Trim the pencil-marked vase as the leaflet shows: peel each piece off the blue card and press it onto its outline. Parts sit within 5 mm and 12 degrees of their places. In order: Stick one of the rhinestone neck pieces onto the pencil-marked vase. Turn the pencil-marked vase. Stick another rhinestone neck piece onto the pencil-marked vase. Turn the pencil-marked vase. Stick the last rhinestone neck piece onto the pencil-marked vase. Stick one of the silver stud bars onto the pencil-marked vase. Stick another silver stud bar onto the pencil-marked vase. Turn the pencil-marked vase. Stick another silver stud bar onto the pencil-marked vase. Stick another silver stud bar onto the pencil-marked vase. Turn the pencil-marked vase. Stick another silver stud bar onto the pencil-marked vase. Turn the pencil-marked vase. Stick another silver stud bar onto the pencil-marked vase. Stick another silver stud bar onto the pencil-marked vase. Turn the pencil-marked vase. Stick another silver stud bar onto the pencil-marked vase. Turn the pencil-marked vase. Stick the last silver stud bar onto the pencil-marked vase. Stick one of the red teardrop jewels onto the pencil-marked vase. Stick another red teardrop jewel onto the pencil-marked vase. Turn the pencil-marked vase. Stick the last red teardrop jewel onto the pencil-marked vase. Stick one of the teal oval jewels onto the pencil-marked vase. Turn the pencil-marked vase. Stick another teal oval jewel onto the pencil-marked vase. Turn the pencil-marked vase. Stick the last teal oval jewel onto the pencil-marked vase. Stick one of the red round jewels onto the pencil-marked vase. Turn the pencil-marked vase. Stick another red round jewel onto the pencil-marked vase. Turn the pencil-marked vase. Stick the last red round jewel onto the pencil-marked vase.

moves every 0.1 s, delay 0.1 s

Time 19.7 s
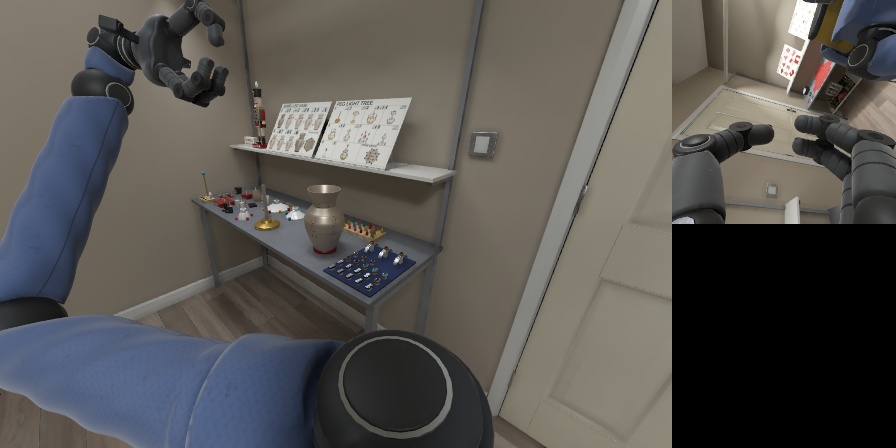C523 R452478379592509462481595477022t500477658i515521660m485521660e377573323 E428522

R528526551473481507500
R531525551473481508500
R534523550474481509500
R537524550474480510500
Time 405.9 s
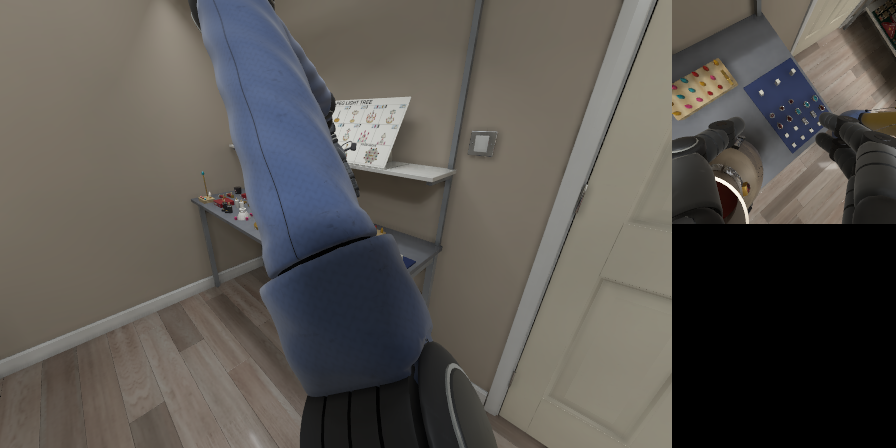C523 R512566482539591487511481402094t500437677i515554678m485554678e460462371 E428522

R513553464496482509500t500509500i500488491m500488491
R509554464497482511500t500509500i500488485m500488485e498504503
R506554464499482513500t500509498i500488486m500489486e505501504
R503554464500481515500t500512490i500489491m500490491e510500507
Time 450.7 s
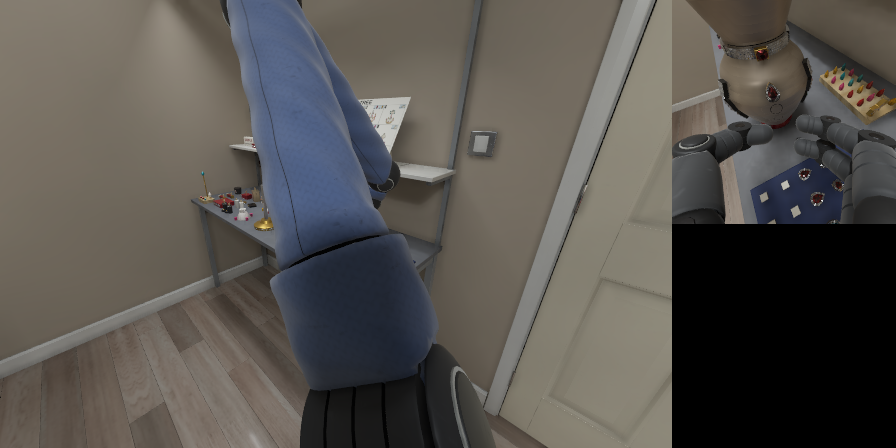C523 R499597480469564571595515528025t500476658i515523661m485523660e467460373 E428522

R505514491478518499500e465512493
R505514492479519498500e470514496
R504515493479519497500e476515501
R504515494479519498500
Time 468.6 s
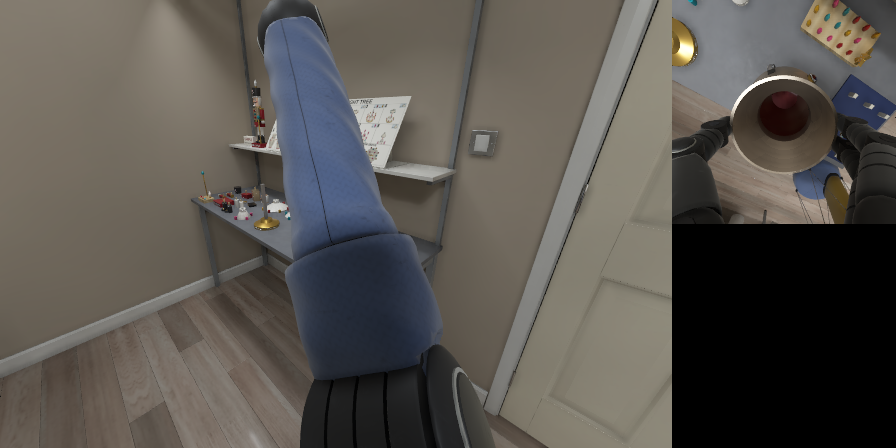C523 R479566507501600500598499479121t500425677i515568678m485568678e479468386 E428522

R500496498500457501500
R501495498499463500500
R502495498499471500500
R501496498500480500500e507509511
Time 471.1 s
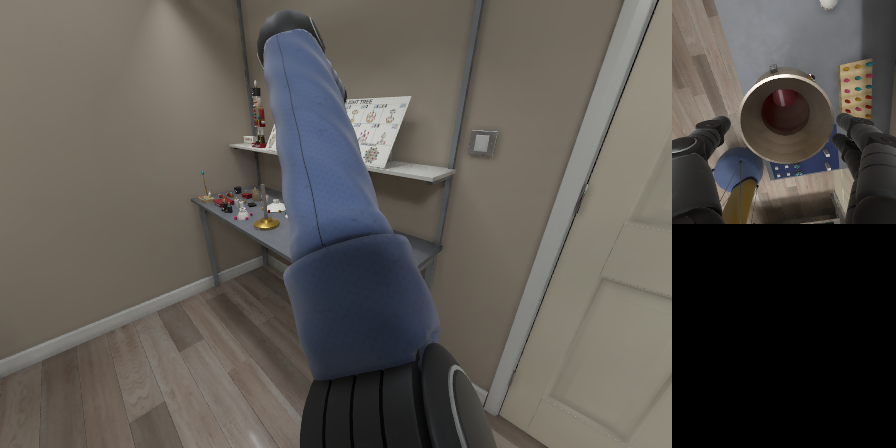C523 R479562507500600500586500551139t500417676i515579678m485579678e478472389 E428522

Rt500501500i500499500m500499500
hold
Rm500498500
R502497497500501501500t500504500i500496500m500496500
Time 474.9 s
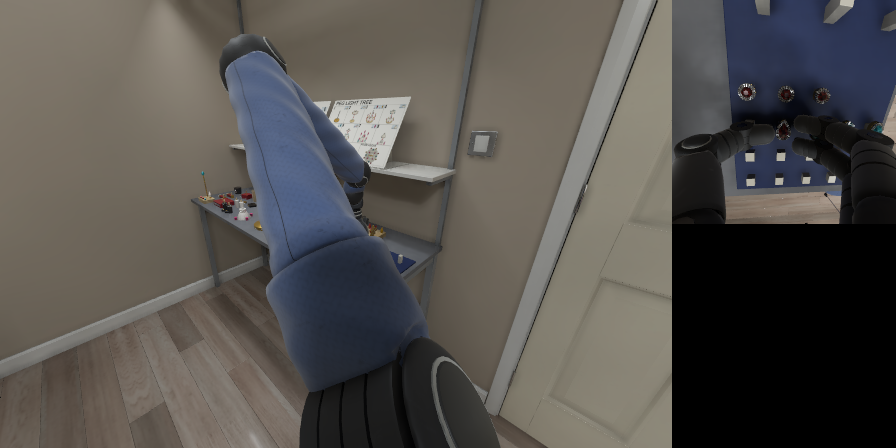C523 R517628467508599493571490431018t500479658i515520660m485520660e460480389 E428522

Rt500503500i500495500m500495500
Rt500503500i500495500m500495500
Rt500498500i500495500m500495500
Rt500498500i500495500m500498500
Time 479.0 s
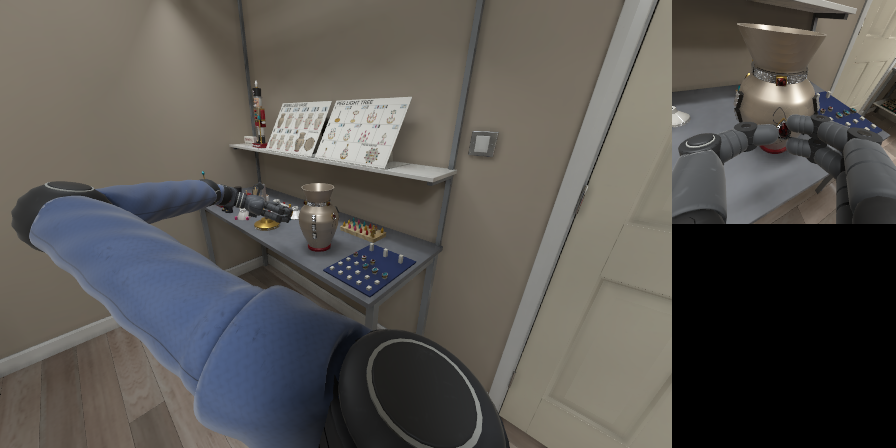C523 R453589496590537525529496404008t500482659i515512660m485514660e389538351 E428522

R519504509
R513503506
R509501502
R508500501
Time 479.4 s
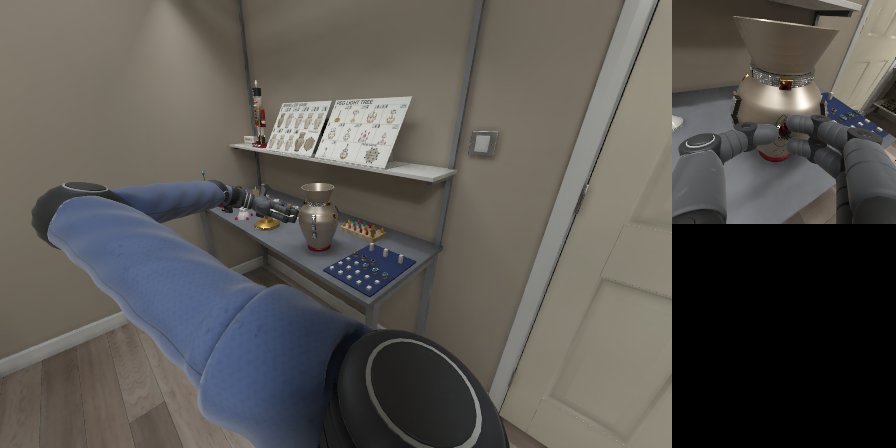C523 R459591500590537524528496404008t500482659i515512660m485514660e391539355 E428522

hold
hold
Rt500504498m500497499
Ri500497499
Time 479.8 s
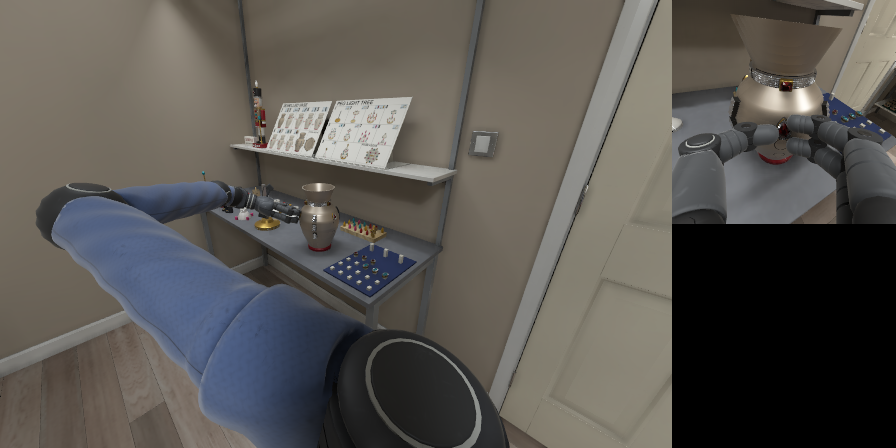C523 R460592500590537524528496404009t500482658i515513660m485514661e392540356 E428522

Rm500496499
hold
R501498499
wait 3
R502498499501500500500t500503498m500497498
R502499499t500501499i500499499m500499499
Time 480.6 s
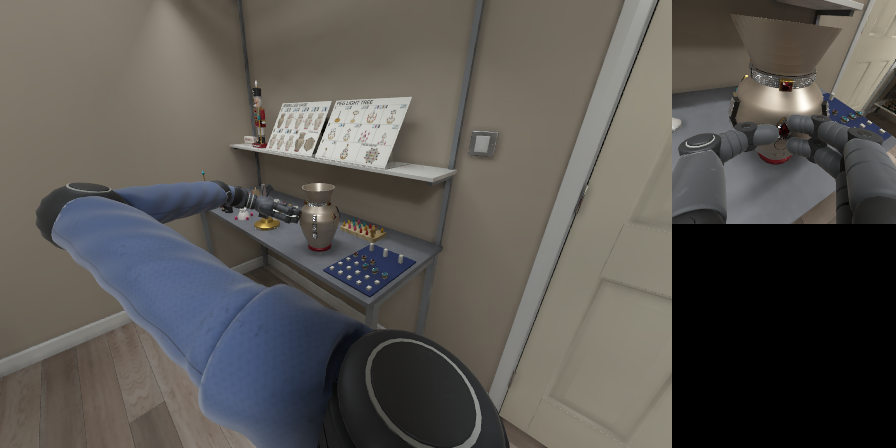C523 R460592500590537524528496404008t500482658i515513660m485514661e392539356 E428522

Rt500499500i500501500m500501500
Rt500498500i500502500m500502500
R498497497t500497500i500504500m500504500
R493494495t500495500i500505500m500505500
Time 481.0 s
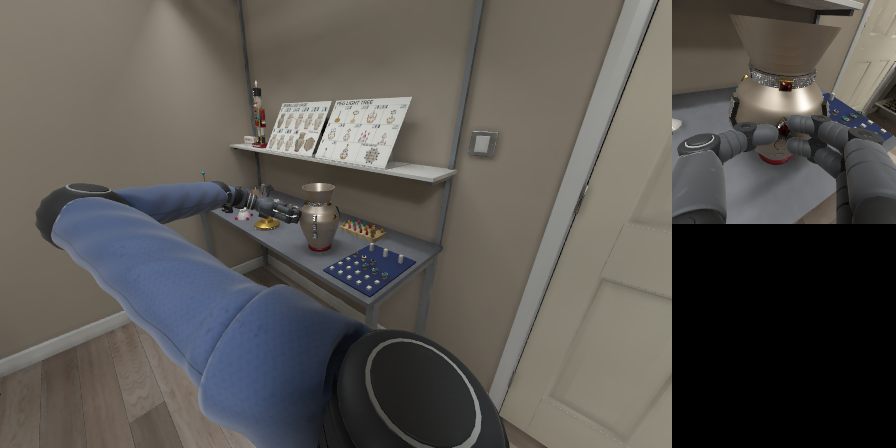C523 R461592500590536525528497404010t500481658i515513660m485514661e391540356 E428522

R485490492t500494500i500509500m500508500
R481489489499500501500t500497500
R486493479496499503500m500504499
R497498468493497505500
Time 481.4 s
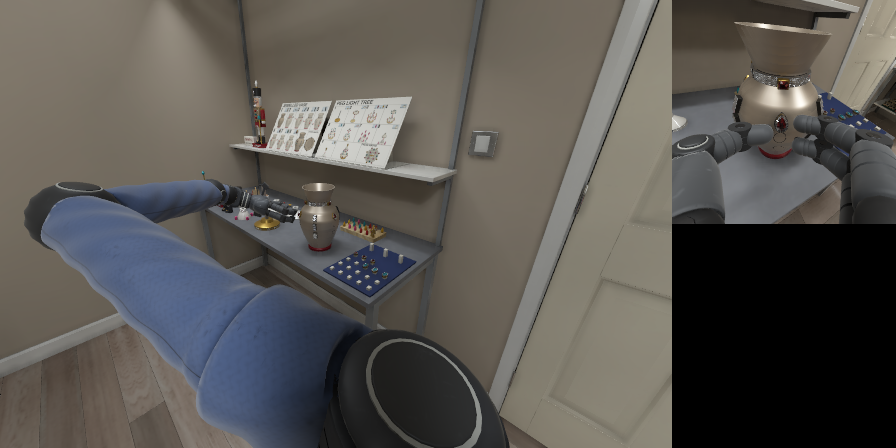C523 R455589498590537525528496404023t500476658i515521660m485522661e390538353 E428522

R511502455488494510500
R522504447484493514500
R535507449482493517500
R545511457481493518500e523440500
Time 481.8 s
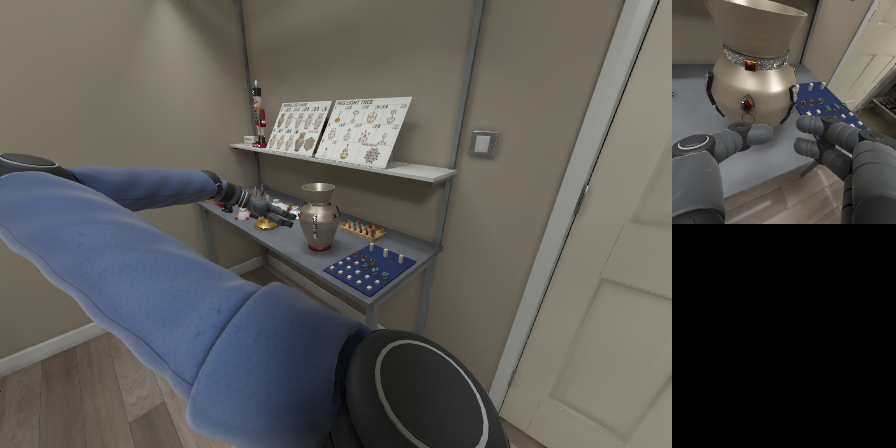C523 R457591484584548525535487407025t500476658i515523660m485523660e388523340 E428522

R553515468482494519500
R557517475484495520500
R559518480485496520500
R560518483487496520500e554457547
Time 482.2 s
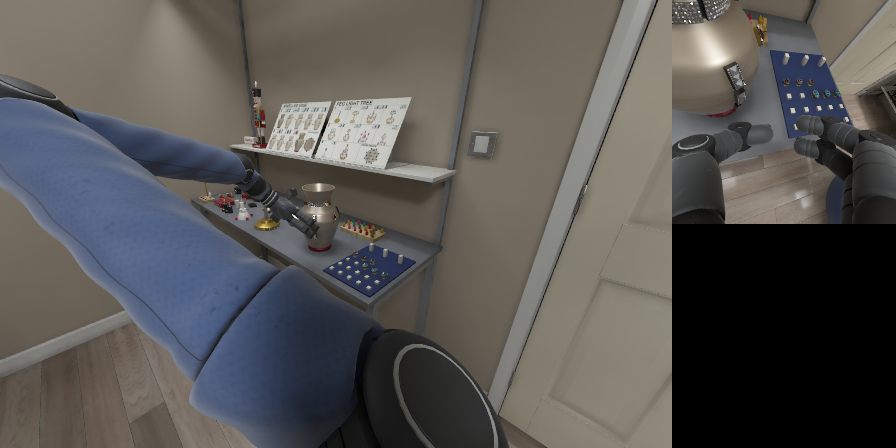C523 R475597468566573518549475416025t500476658i515523660m485523660e398500342 E428522

R561520487489496520500e561462552
R561522489490496520500e568467555
R560524491491496521500
R557525492493497521500
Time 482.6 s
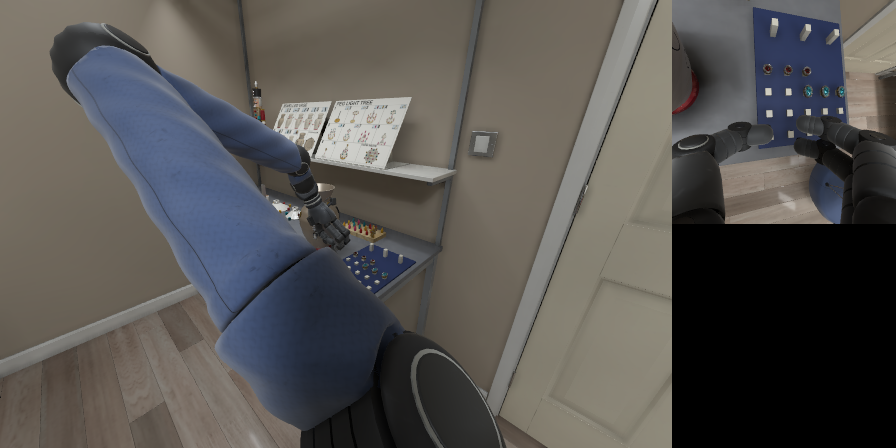C523 R502608461539592505562477425025t500476658i515523660m485523660e421484361 E428522

R548521493495497518500
R535516493497498513500
R518508496499499507500
hold
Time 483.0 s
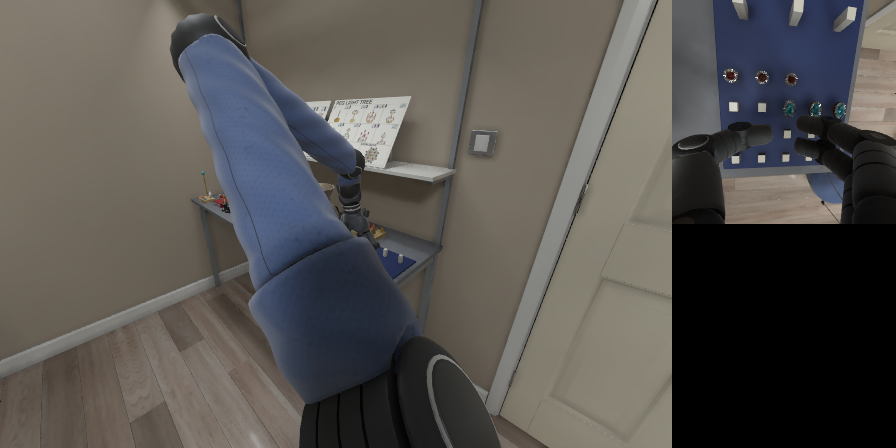C523 R520618458515599498570488430025t500476658i515523660m485523660e448477379 E428522

hold
hold
hold
hold
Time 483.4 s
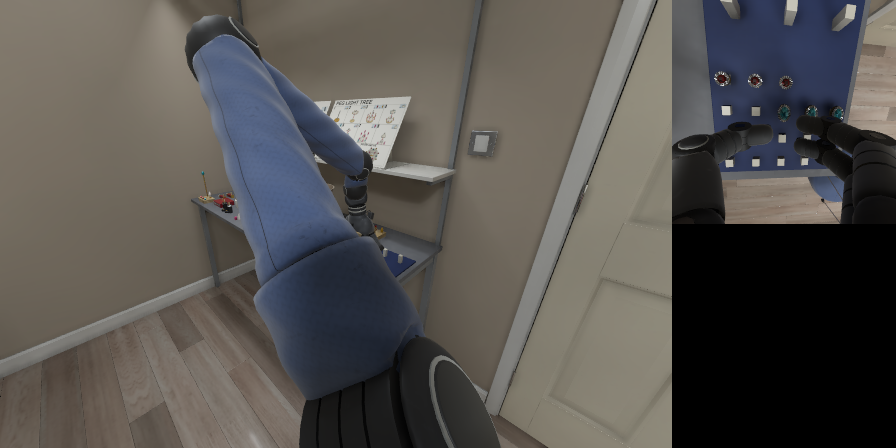C523 R522619458513599498570489430025t500476658i515523660m485523660e451477381 E428522

R500498498
hold
hold
hold
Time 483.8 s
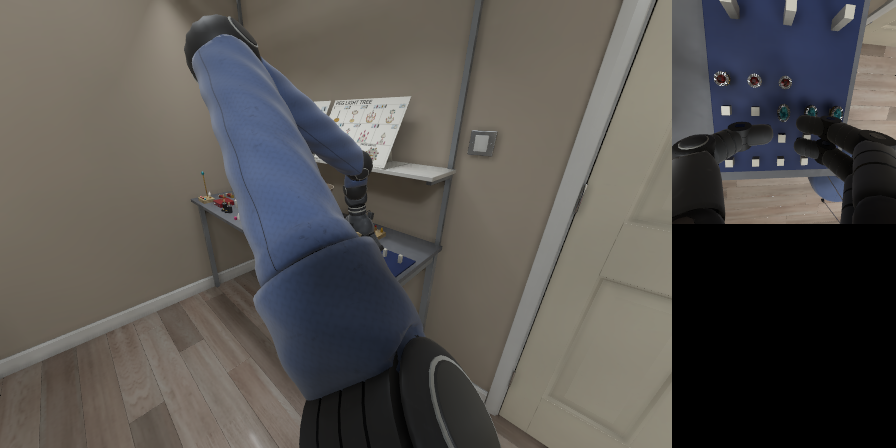C523 R522619458513599498570489430025t500476658i515523660m485523660e450476380 E428522

R505508503500499501500e511506513
R509517506e515512520
R509520505
R506514502
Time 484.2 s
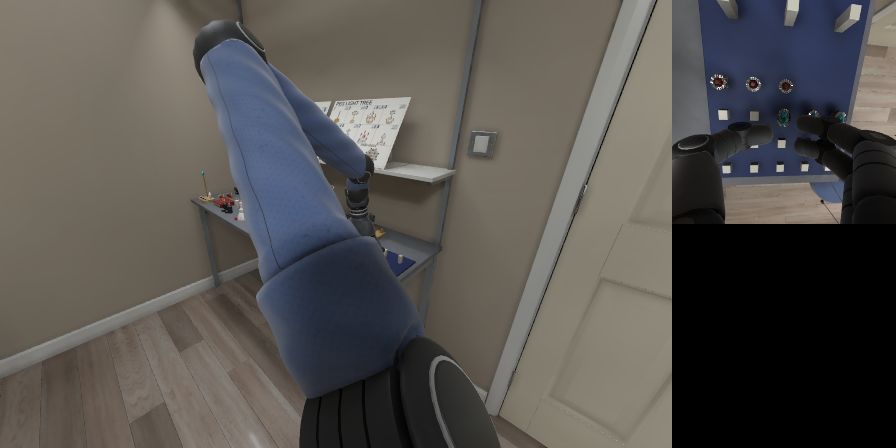C523 R523623459512599498571490430025t500476658i515523660m485523660e453478384 E428522

R502506499
R501502498
R501501499
hold
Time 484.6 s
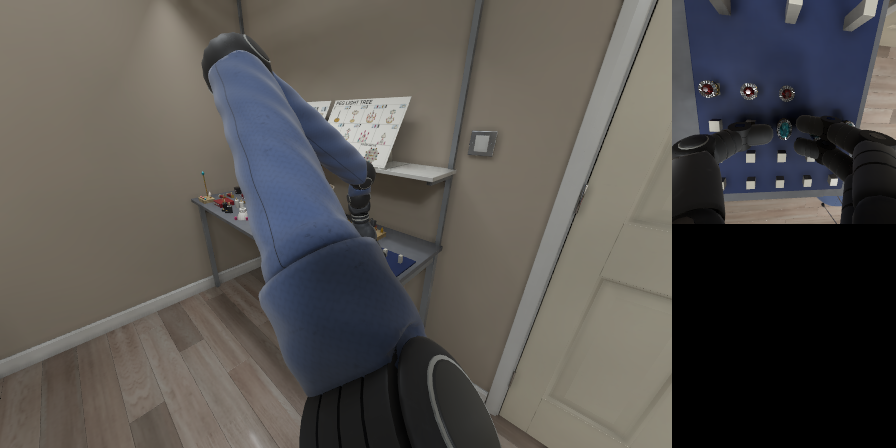C523 R525627460512599498571490430025t500476658i515523660m485523660e454481386 E428522

hold
hold
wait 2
Rt500506501i500495500m500495500
hold
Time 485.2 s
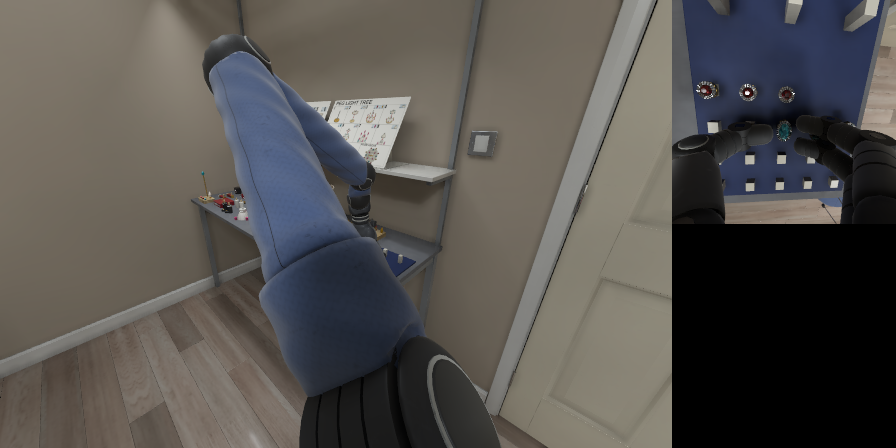C523 R525628460512599498571490430025t500476658i515523660m485523660e454481386 E428522

Rt500505500i500495500m500495500
Rt500503500i500495500m500495500
Rt500498500i500495500m500495500
Ri500495500m500495500
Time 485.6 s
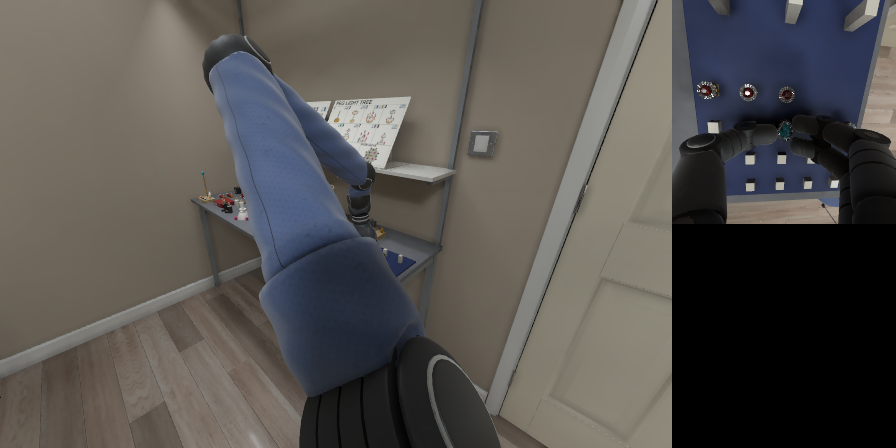C523 R525628460512599498571490430013t500482659i515518660m485518660e454481386 E428522

Ri500495500m500495500
Ri500495500m500495500
Ri500498500m500495500
Rt500503499i500499499m500499499
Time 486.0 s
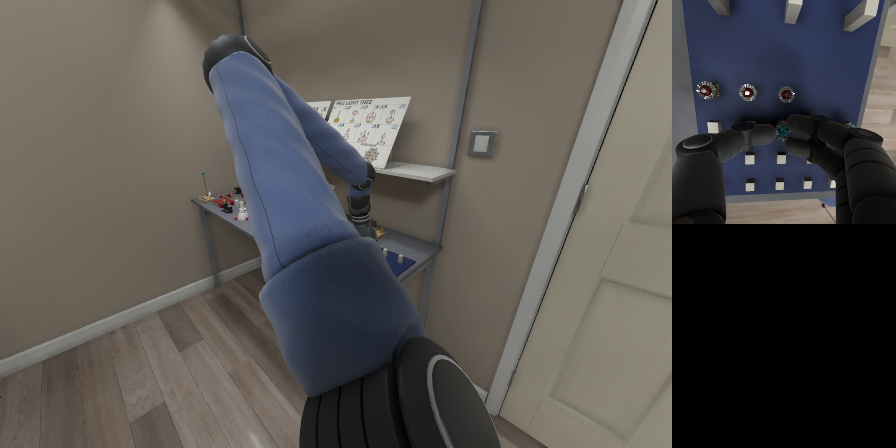C523 R525628460512599498571490430011t500479659i515512661m485512661e454481386 E428522

Rt500505498i500498498m500499498
Rt500505498m500498498
R500496499
R500492498500501500500m500497498
R498486496
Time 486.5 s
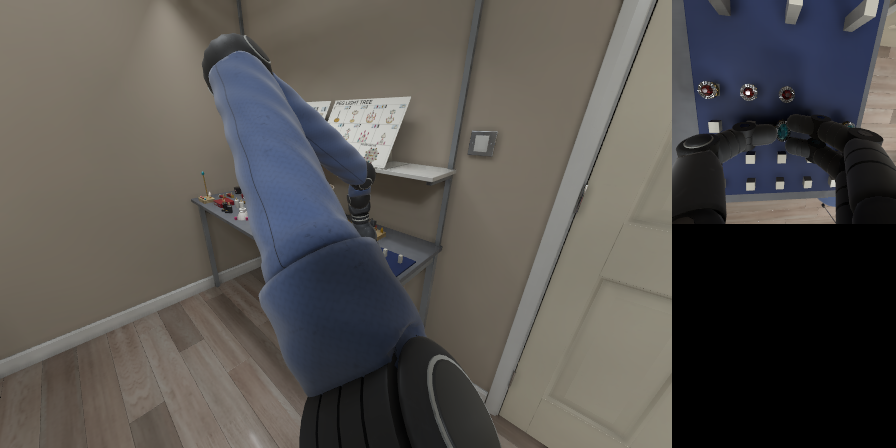C523 R525627460512599498571490430010t500480659i515513661m485513661e454481386 E428522

R495480495
R487477497502501495500
R477479501505502487500
R465484504508503479500i500496498e430519463
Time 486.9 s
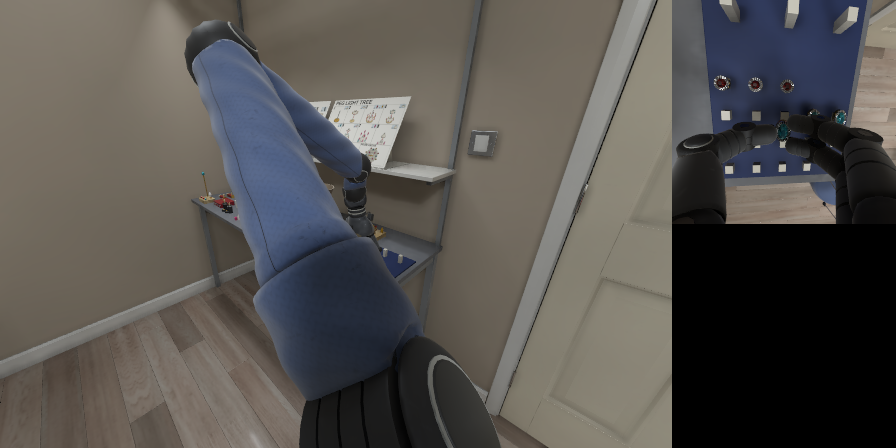C523 R521620459517599500569488429010t500480659i515513661m485513660e449478381 E428522

R458485505510504475500e421530455
R453485506512504475500e416543450
R449486506513504474500e415557448
R445488507514503474500e422565448
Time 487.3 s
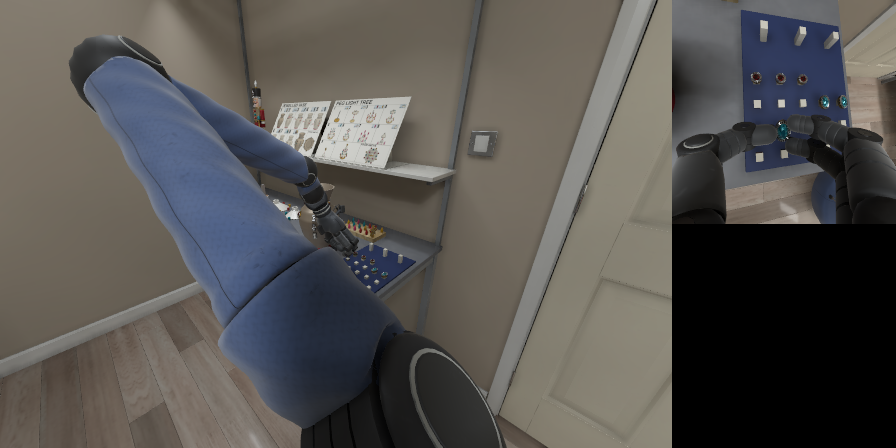C523 R505613462548587512559478423010t500480659i515513661m485513660e419488362 E428522

R443489507515503475500e433569450
R444490509515503475500
R444491512515503476500
R445492516516503476500
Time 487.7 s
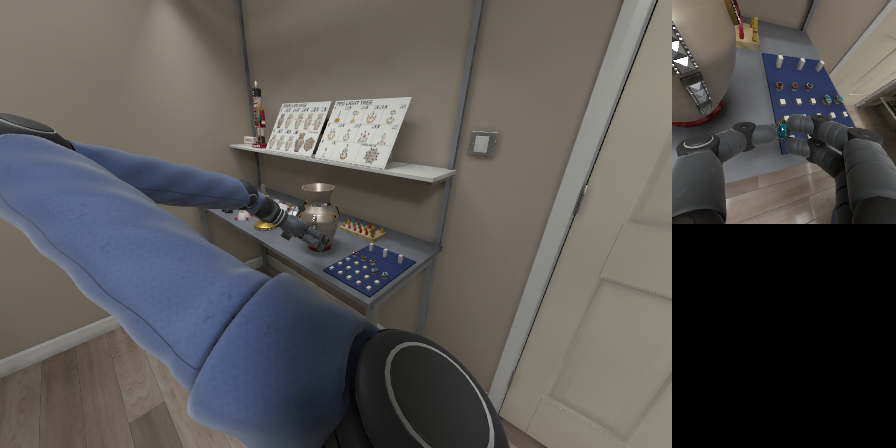C523 R485609466573565523548475416010t500480659i515513661m485513660e391513341 E428522

R448492520517503476500
R453493525518503477500
R459493529518503478500
R467493535518504478500
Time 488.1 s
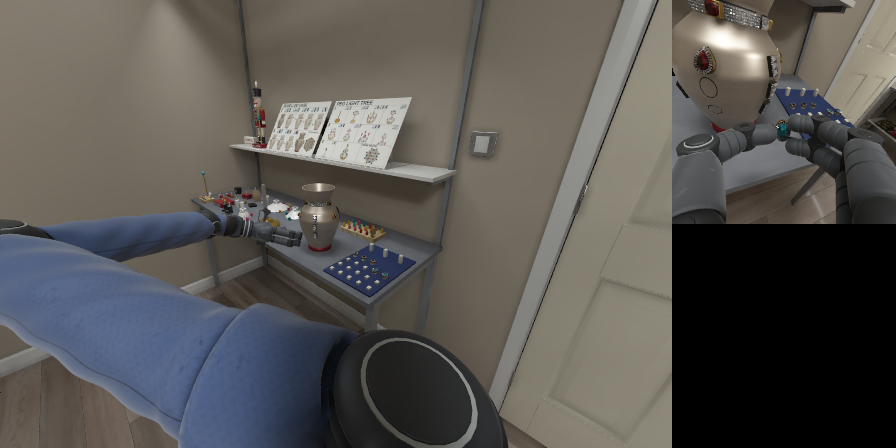C523 R462604476591527531536484408010t500480659i515513661m485513660e379546331 E428522

R475493542518504479500
R484494543517503481500
R494494537513503485500
R499495524509502490500
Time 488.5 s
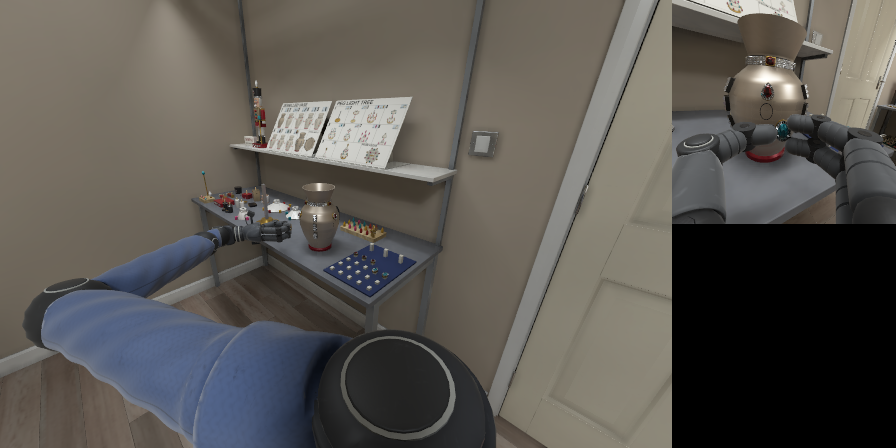C523 R452602490596498528528496404010t500480659i515513661m485513660e384579342 E428522

R502495511
hold
hold
R501498500500499499500
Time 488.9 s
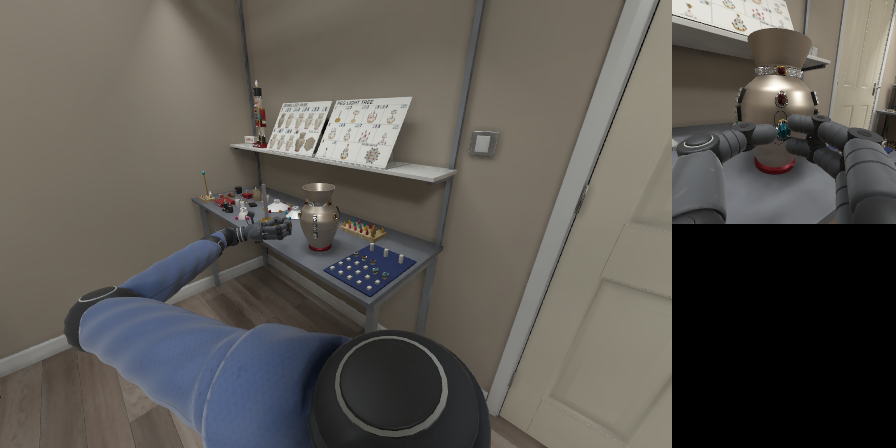C523 R452601497596488526526501403010t500480659i515513661m485513660e389589349 E428522

hold
hold
R510496503501500500500
R519496506
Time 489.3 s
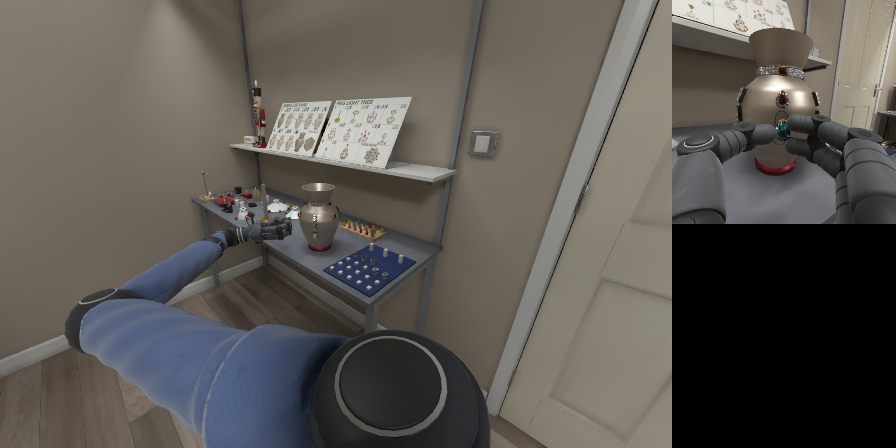C523 R452601497596487526527501404010t500480659i515513661m485513660e389590349 E428522

R521496507
R515497504
R511497502
R508497501
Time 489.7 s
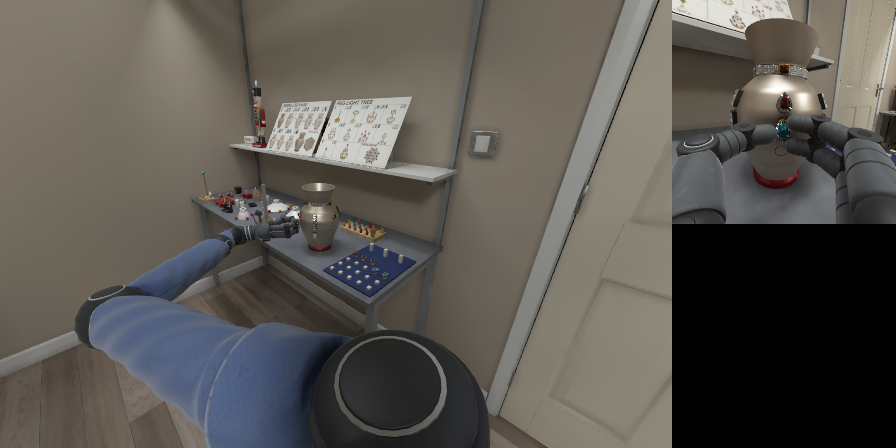C523 R459600500596487526527501404010t500480659i515513661m485513660e391590352 E428522

R505497501
R502498500
hold
hold
hold
R501498499
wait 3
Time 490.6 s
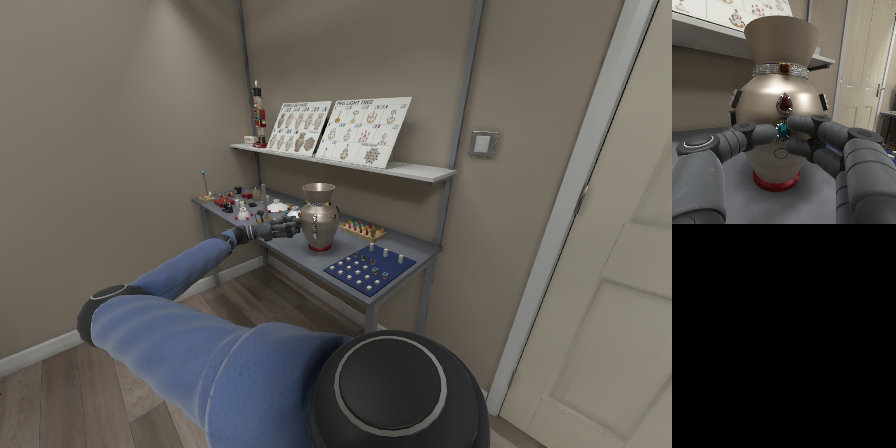C523 R460600500596487526527501404010t500480659i515513660m485513660e391590353 E428522

R502498499501500500500t500502500i500497499m500498499
R503498499t500501500i500499500m500499500
Rt500499500i500501500m500501500
R502498499t500497500i500503500m500503500
R498498497t500495500i500504500m500504500
R493498495t500493500i500509500m500509500
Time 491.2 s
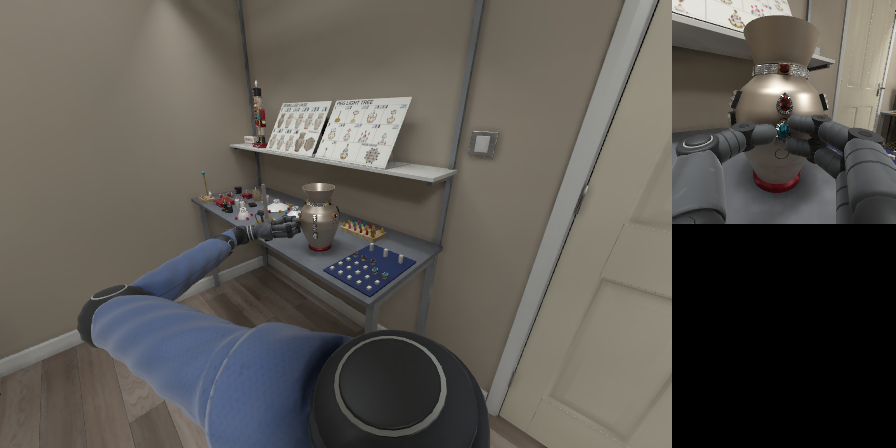C523 R460600500596487526527502404012t500479658i515514661m485514660e391590353 E428522

R484499492t500496500
R479499491t500501500
R485499493t500502500
hold
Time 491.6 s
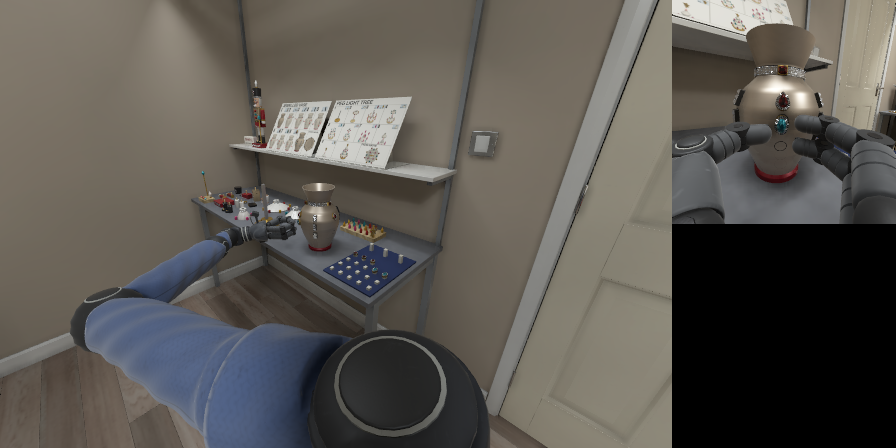C523 R454600498596487526527502404025t500474658i515522661m485522660e390590350 E428522

hold
hold
hold
hold
R500498498
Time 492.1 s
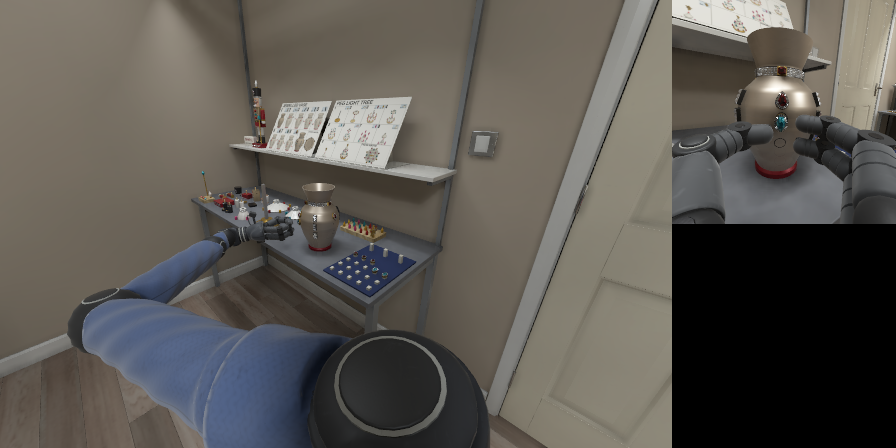C523 R453600498596487526527502404024t500476658i515523661m485523660e390590350 E428522

R500497498
hold
hold
R500498499
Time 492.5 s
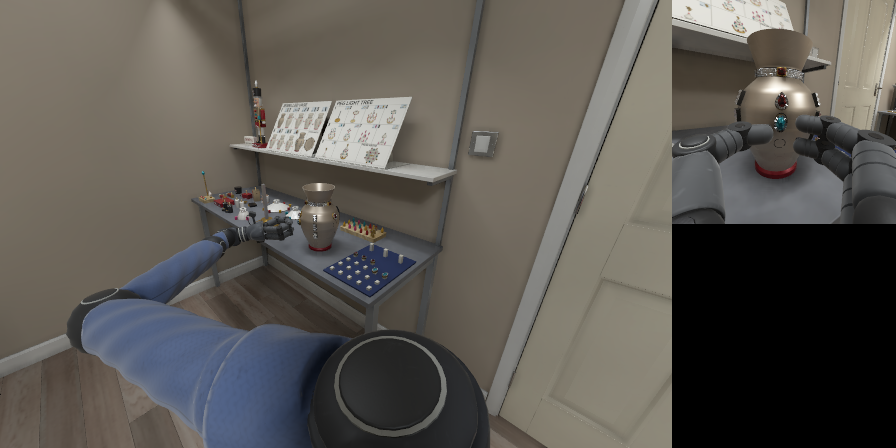C523 R453600497596487526527502404024t500476658i515523661m485523660e389590350 E428522

hold
R500491498497499501500t500492500i500508499m500508500
R498479496492496502500t500486504i500516506m500516507
R497465494486493504500t500484512i500519516m500519516
R497455493480490507500t500476517i500525516m500525516
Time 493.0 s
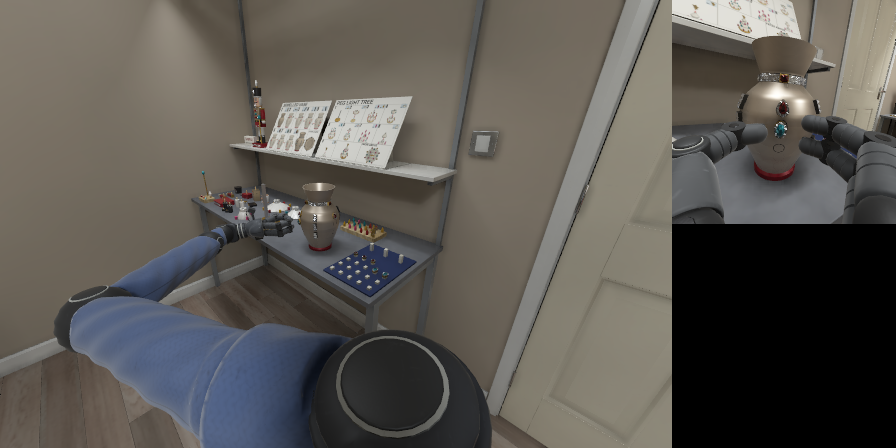C523 R452595497595490531530495405045t500466661i515533664m485533665e388587347 E428522

R499450495477489509500t500475513i500527510m500527510
R500451497477489510500t500473506i500528503m500528503
R503455500477489510500t500471501i500522500m500522500
R505459503477489511500t500478500i500519500m500518500
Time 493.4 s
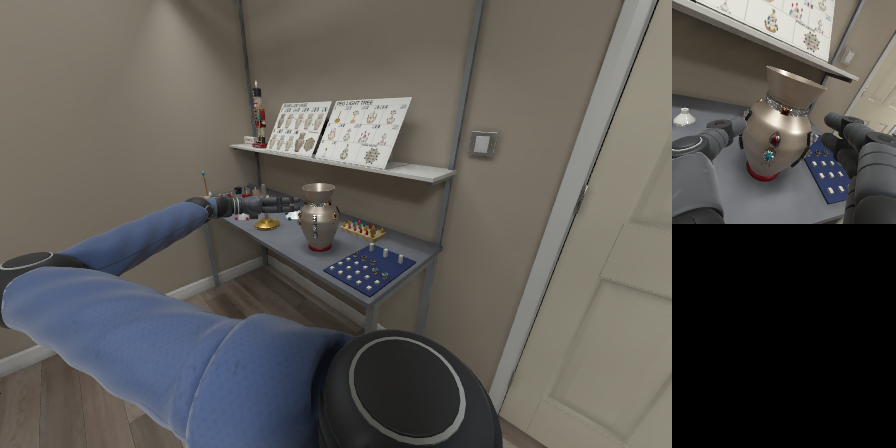C523 R452579496590510543544473414102t500438677i515563678m485563679e381563338 E428522

R508462505477489512500m500512500e512421507
R510466507478489513500t500495500
R512469507478489513500t500498500
R513472509478489514500
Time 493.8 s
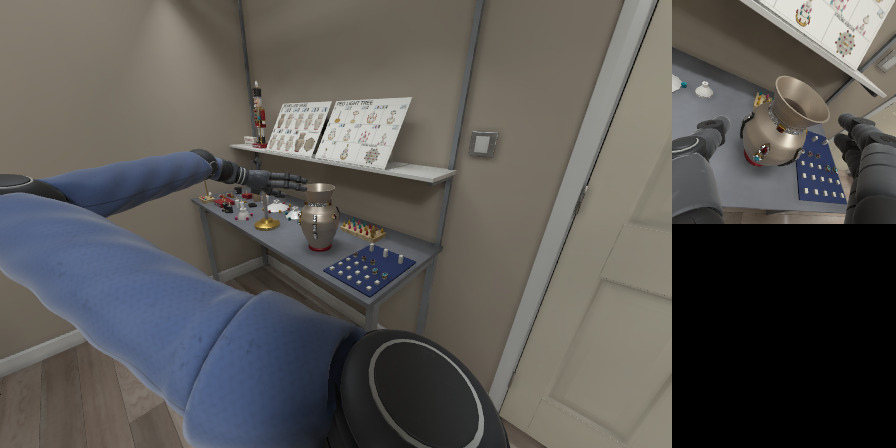C523 R455564499577542548564455437143t500416677i515582678m485582678e384532338 E428522

R516476510479489514500t500501500
R518479510479488515500
R519482510479488515500
R520485510480488516500
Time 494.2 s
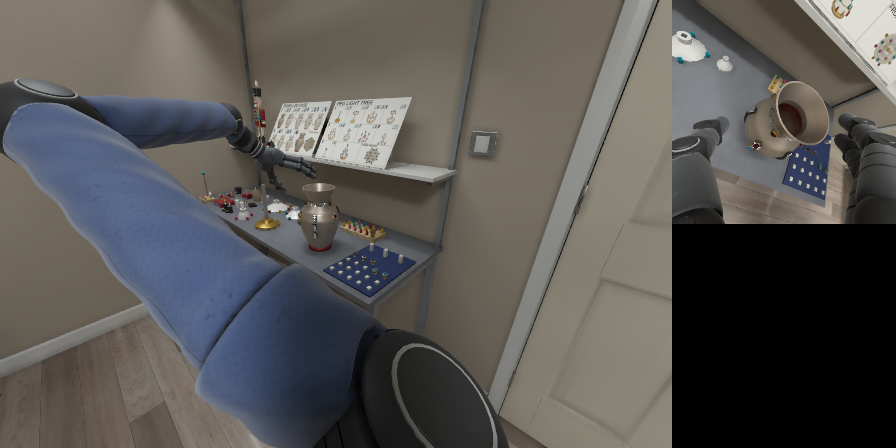C523 R459557503561566543579453460143t500416677i515582678m485582678e399503348 E428522

R521489510480488516500e575443543
R522492509481487516500
R524494508481487516500
R524497506482486517500
